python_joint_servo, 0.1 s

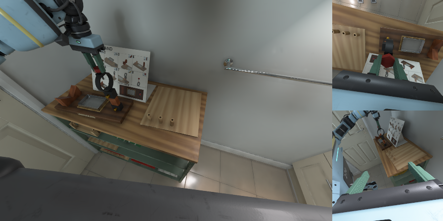R joints 32 57 43 130 -56 91 -14, 328 -319 370, 36 82 -45, 90 -43 -6, 110. L joints 125 44 -84 74 -86 106 -162, 580 337 286, -1 0 -100, 23 97 0, 31. Torso joints 426. Base. Camera 180 8 530, 64 7 -77, 11 -99 0
right.servo_j([0.565, 0.994, 0.751, 2.273, -0.978, 1.582, -0.242])
right.gripper.move(0.110)
left.servo_j([2.189, 0.771, -1.461, 1.293, -1.503, 1.851, -2.831])
left.gripper.move(0.031)
torso.move(0.426)
base.move(0.000, 0.000, 0.000)

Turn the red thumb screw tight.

left.servo_j([2.191, 0.770, -1.464, 1.297, -1.506, 1.854, -2.828])
left.gripper.move(0.045)
